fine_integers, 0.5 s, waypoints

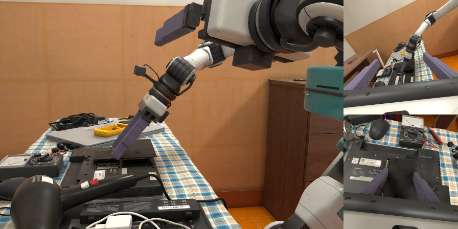R 618 -146 63, 64 0 -77, 0 -100 0, 74. L 478 174 310, 23 -97 -12, -95 -19 -23, 128. Camera 607 682 293, -15 -97 -17, -99 16 0
61817,-14590,6313,29550,8,10602,7389,47825,17371,31012,13726,-13725,14565,12800

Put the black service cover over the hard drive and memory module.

62556,-12690,6155,29544,22,10637,6514,47815,17371,31013,13716,-13722,14569,12800
